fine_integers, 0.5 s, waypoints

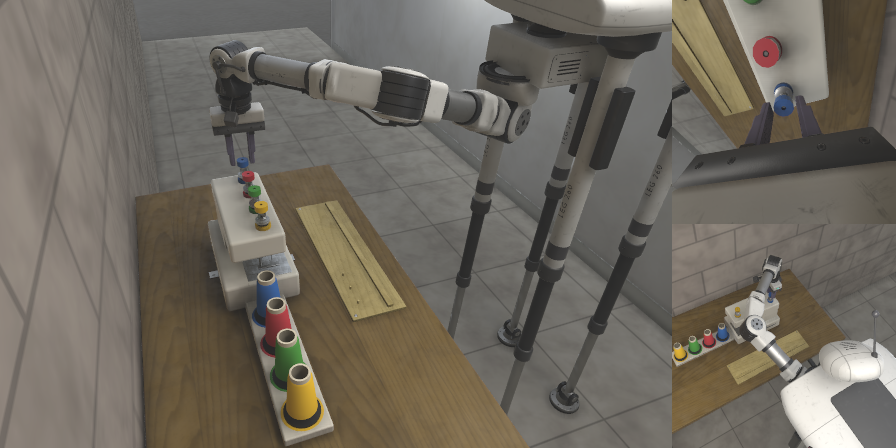R 814 -148 241, 0 0 -100, 100 -5 0, 33. Base. Camera 949 869 775, -27 -77 -58, -94 33 0
81392,-14783,24107,22729,21604,-11,3266,0,0,0

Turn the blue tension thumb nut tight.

81396,-14828,24118,16262,26808,52,2366,-7,0,-1
